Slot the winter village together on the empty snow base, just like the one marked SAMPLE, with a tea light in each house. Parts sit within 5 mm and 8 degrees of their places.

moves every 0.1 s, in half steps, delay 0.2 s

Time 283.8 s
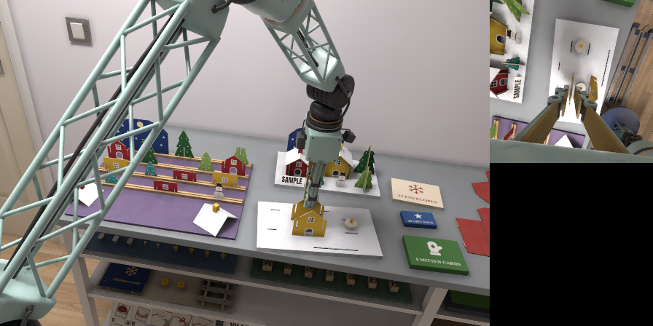C535 R556689481500600500496500400015e494526418

hold
hold
hold
R500480500500500500511
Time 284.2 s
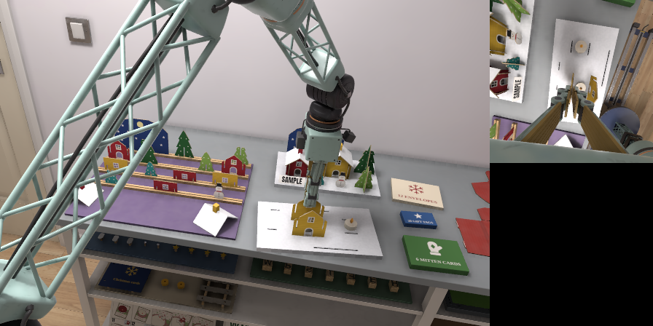C535 R556689481500600500496500400006e494526418

R500458500
R497430502
R492420509500500500511
R467430530500502500500
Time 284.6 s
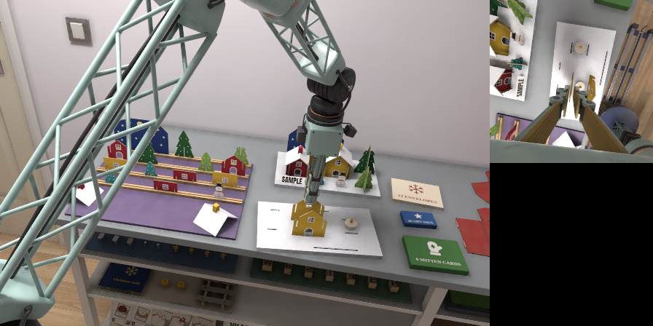C535 R556683481500600500496500400017e493524416

R444454552
R428486567498504501500
R423504574498504501500
R420512576498504501500
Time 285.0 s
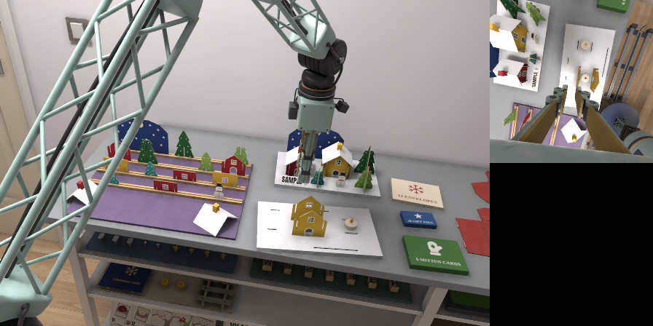C535 R548670489501600501495501400022e485518414

R420514576501504502500
R422512572501504502500
R423512574501504502500
R421512575501504502500
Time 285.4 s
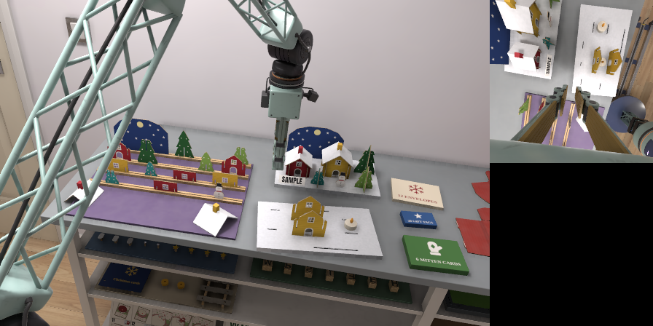C535 R531673505501600499492499400022e477520424

R420512573504506502500
R423512574504506502500
R426514571
R436518561501502502500
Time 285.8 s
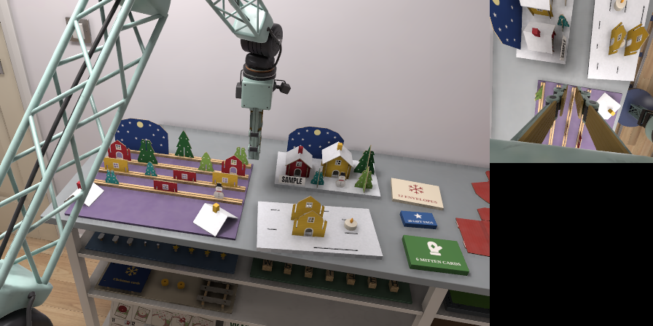C535 R514675520501600499488499401022e469524433

R449520546
R472526526504502502500
R488524511
R498514501
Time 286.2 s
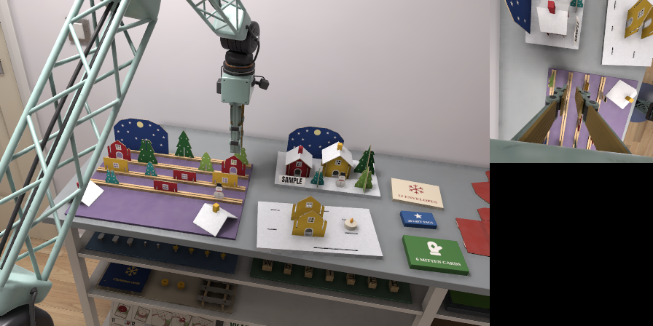C535 R502679532501600498486499401022e462529442

R500506500
hold
hold
hold
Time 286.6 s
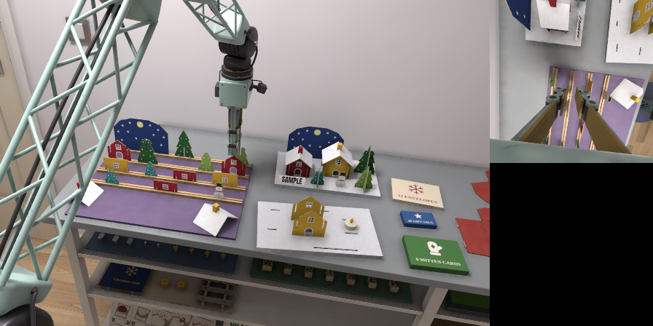C535 R501682533501600500485500401022e462530443

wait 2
R500514500
R500528500498500501500
R500540500
R500542500
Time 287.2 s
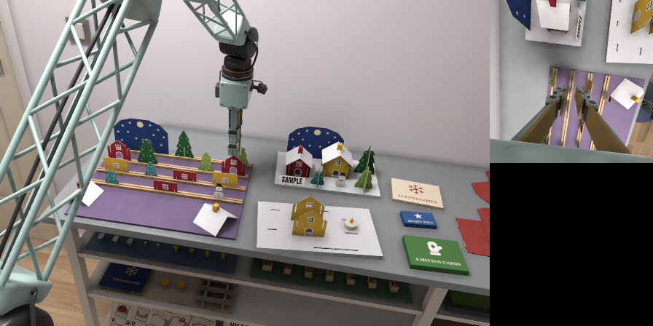C535 R501682532500600500485500401022e462530444

R500534500
R500526500
R500514500
hold
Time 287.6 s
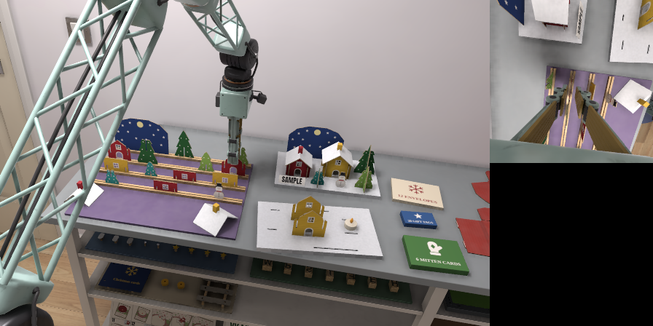C535 R501691533500600499485499401022e464534447

hold
R500498500502500499478
hold
R500500500500500500500
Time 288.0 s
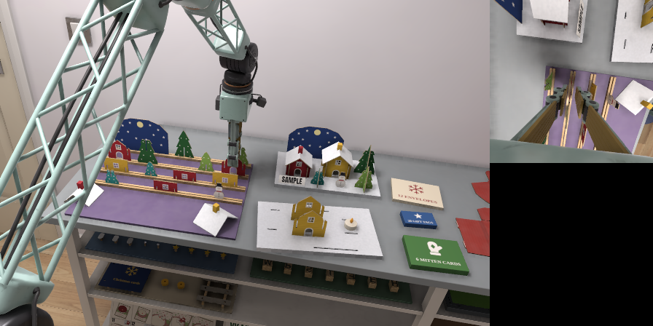C535 R501692533500600500485500401022e464535448

hold
R500500500
hold
hold
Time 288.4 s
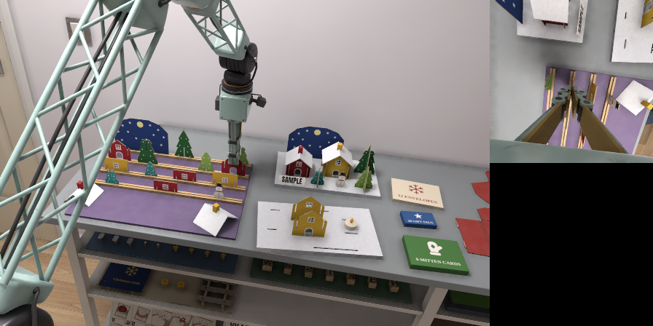C535 R501692533500600500486500401002e464535448

hold
R502482499
R506462495
R522442483
R544440469
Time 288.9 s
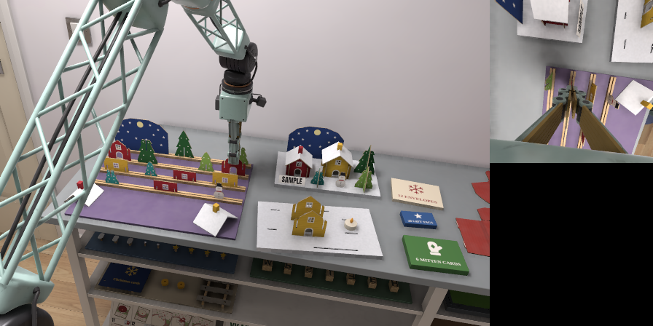C535 R501691533500600500485500401001e464534447

R565452453498498501500
R579468442498496501500
R587478439498496501500
R587478436
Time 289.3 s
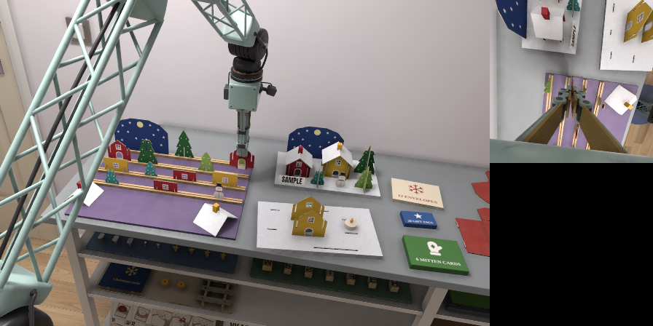C535 R510680526500600501486501401001e466528439

R586480438497498500500
R586478438498496497500
R586478438498496497500
R586478438
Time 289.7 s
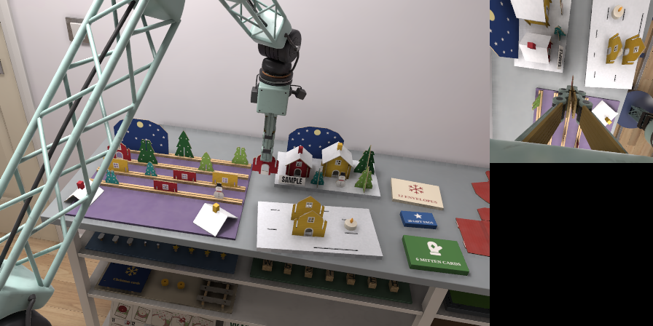C535 R530674512499600501489501401001e478524428

R586478438499498498500
R586478438499496498500
R586478438498496497500
R587478439
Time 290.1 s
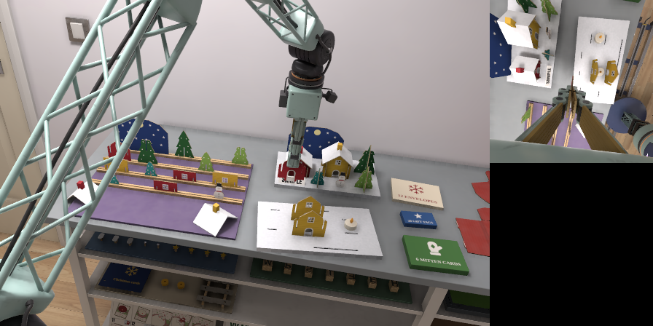C535 R546670500499600501491501400001e484523421

R586478438496498498500
R586480438499496498500
R584486439499496498500
R584496439
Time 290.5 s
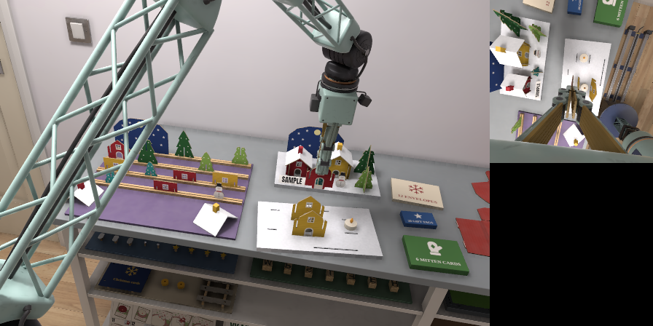C535 R565665487499600500493500400001e493523414

R574522449498498497500
R560550457
R538572474
R519580486
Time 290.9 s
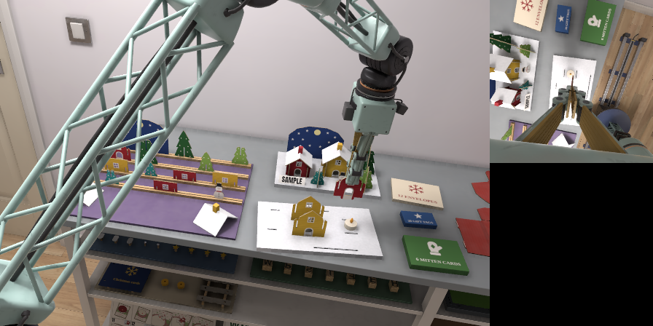C535 R582665474499600500495500400001e502525408

R506582498
R500572500500498497500
R497554502
R498534501
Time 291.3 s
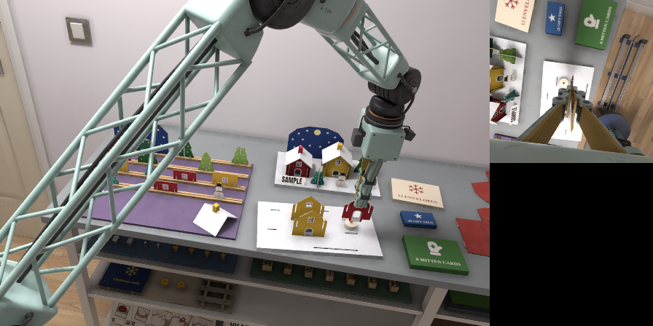C535 R588681470499600499496499400001e510533410

R498516501
hold
hold
hold
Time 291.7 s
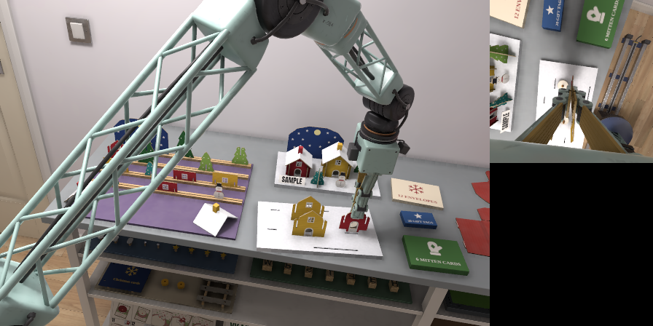C535 R587689470500600500496500400001e512536412

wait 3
R500504500
R500508500500502500500
R500510500
R500512500
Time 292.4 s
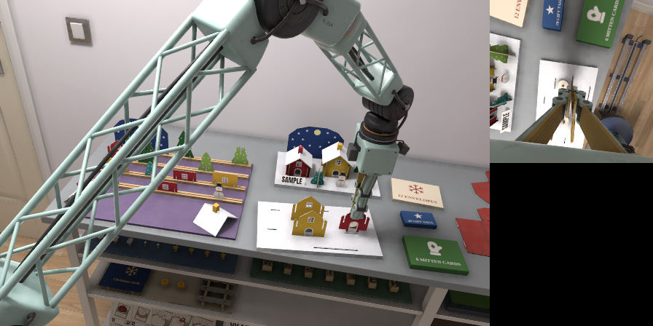C535 R587689470500600500496500400001e512536412

R500512500
R500514500
R499510498
R500510500
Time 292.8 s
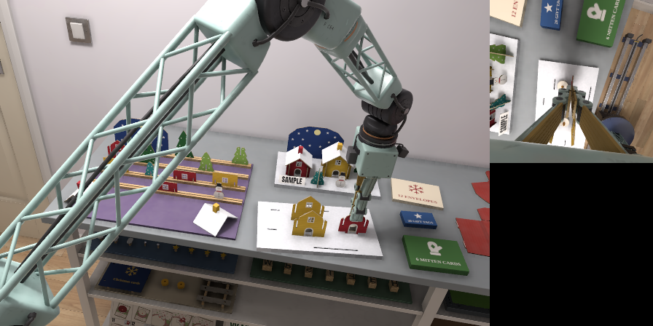C535 R587692470500600500496500400001e513537412

R500508500
hold
hold
R500508500500500500510
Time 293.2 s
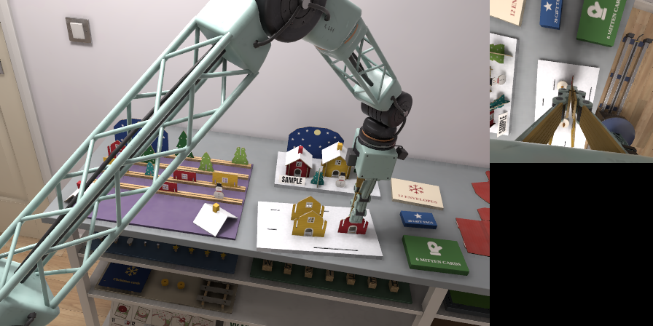C535 R587693470500600500496500400001e513537412

hold
hold
hold
hold
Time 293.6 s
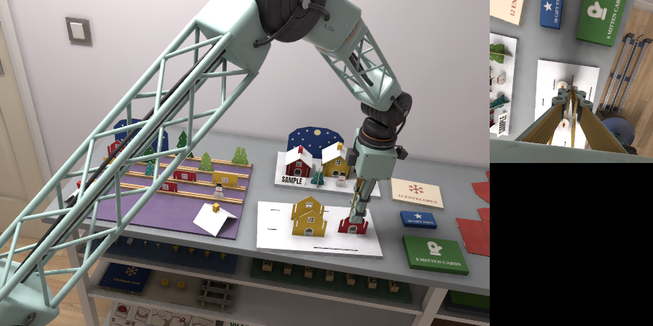C535 R587693470500600500496500400010e513537412

R500500500500500500492
R500500500
hold
hold
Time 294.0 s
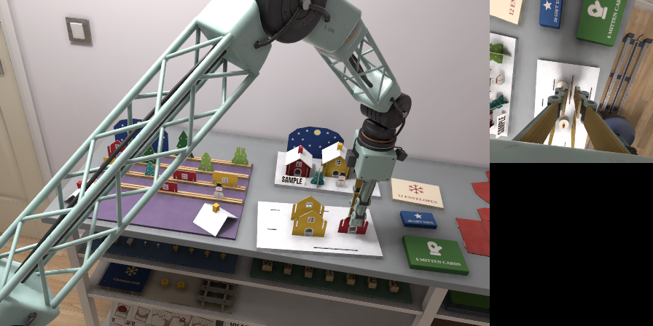C535 R587694470500600500496500400014e513538413

hold
R500480500500500500511
R500458500
R496428501
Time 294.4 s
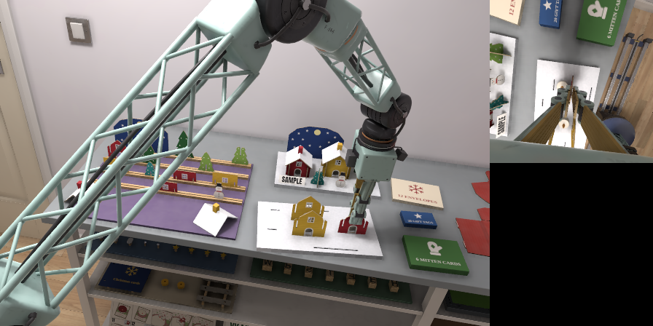C535 R587694470500600500496500400006e513538413

R486416505500500500510
R456424518
R427448533
R406478541498502501500
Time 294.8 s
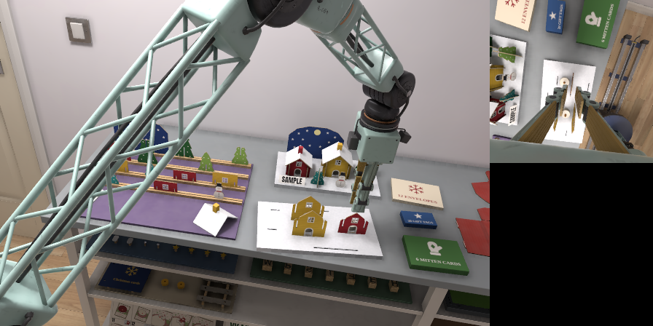C535 R585679471501600500496501400022e508531409

R399494542
R395502544
R395502544500502503500
R397502543
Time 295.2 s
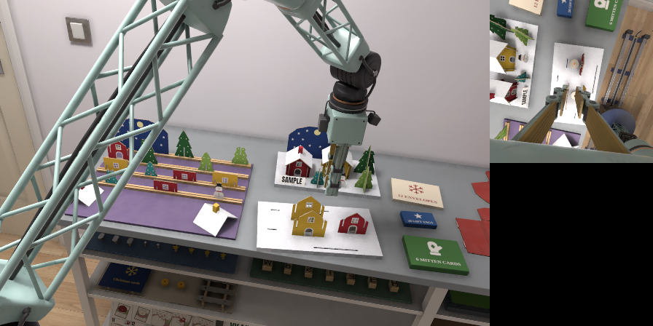C535 R565674479501600500495500400022e496523411

R397502543500502503500
R397502543
R395502544
R397500543501502504500
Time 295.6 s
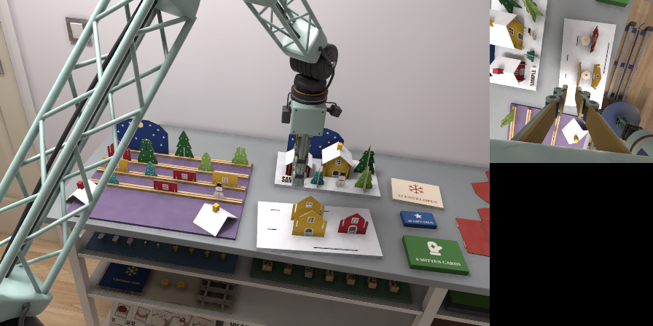C535 R543675489502600500493500400022e484519416

R398502544
R397504543501502504500
R397502543
R397502543
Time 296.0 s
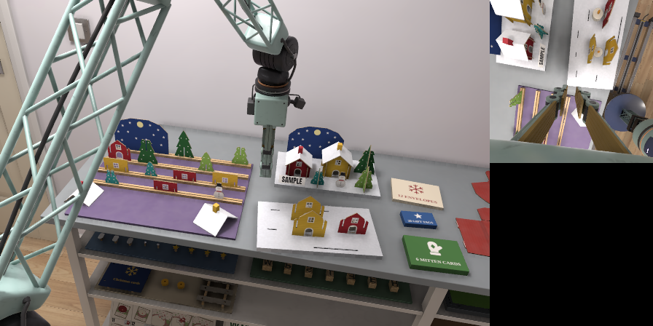C535 R522675498502600500492500400022e472516421

R397502543500502503500
R397502543
R395502544
R397502543502502503500
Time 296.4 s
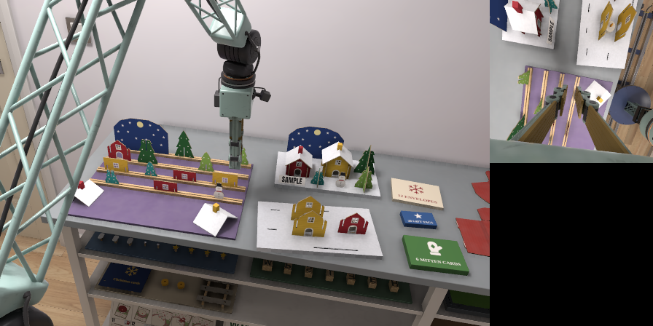C535 R500675507502600499490499400022e461515426

R398502544
R398500544
R398502544501502504500
R397502543
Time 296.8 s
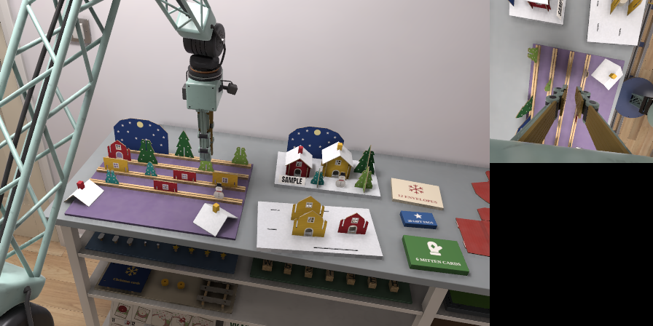C535 R478676516502600499489500401022e449515431

R397502543
R397502543502502503500
R398502544
R398502544
